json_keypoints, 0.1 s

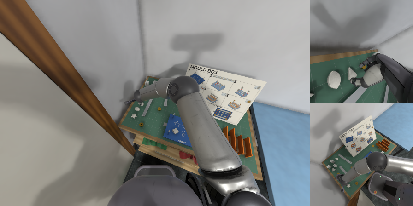R 573 104 823, 0 0 -100, 99 14 0, 24, tips 13 14 105, 13 65 105, 5 37 62, -8 34 55. Base. Head 0 54. Camera 124 0 1430, 58 0 -81, 0 -100 0
{"arm": {"points": [573.9, 104.5, 943.4, 551.5, 101.2, 823.4, 595.3, 107.3, 823.3], "thumb": [13.3, 14.0, 104.9], "index": [12.7, 65.0, 105.3], "middle": [5.4, 36.7, 62.0], "ring": [-8.4, 33.9, 55.2]}, "base": [0.0, 0.0, 0.000], "head": [-0.001, 0.949]}

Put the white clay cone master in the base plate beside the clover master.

{"arm": {"points": [572.8, 101.3, 921.6, 555.1, 98.5, 801.5, 591.4, 103.5, 801.7], "thumb": [12.3, 20.1, 104.9], "index": [12.7, 60.0, 105.3], "middle": [5.4, 36.7, 61.9]}, "base": [0.1, 0.0, 0.000]}
